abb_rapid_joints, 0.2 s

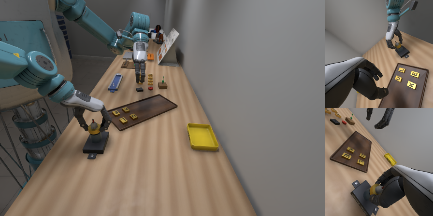R joints 97 19 -125 110 36 -42 81, 425 -6 76, 0 -1 -100, 75 66 -1, 29, tips 16 25 124, 21 69 125, 4 70 125. L joints 26 44 -12 119 66 -85 -13, 429 243 170, 0 0 -100, -66 76 0, 33, tips 15 -22 125, 21 -70 125, 4 -71 125. Torso joints 386. Base. Camera 776 -279 423, -33 78 -53, 89 45 9
T_ROB_R: MoveAbsJ [97.3,19.1,-124.8,109.9,36.0,-41.9,81.2], vmax, fine, tool0;
T_ROB_R: g_MoveTo 29.5;
T_ROB_R: Set_thumb [16.3,25.1,124.0];
T_ROB_R: Set_index [20.7,69.3,125.2];
T_ROB_R: Set_middle [3.7,69.7,124.7];
T_ROB_L: MoveAbsJ [25.9,44.4,-11.9,119.1,66.2,-85.4,-13.3], vmax, fine, tool0;
T_ROB_L: g_MoveTo 33.4;
T_ROB_L: Set_thumb [14.9,-22.3,124.6];
T_ROB_L: Set_index [21.1,-70.4,125.3];
T_ROB_L: Set_middle [4.3,-71.0,125.2];
Set_torso [386.2];
Set_base [0.0,0.0,0.0];

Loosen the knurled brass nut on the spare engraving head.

T_ROB_R: MoveAbsJ [106.4,14.5,-137.5,103.3,44.2,-13.2,62.1], vmax, fine, tool0;
T_ROB_R: g_MoveTo 14.5;
T_ROB_R: Set_thumb [16.8,49.0,116.0];
T_ROB_R: Set_index [20.3,50.3,119.6];
T_ROB_R: Set_middle [4.8,60.6,121.8];
T_ROB_L: g_MoveTo 33.0;
T_ROB_L: Set_thumb [14.4,-22.5,124.3];
T_ROB_L: Set_index [21.0,-69.9,125.6];
T_ROB_L: Set_middle [4.3,-70.5,125.3];
Set_base [-0.1,-0.1,0.0];
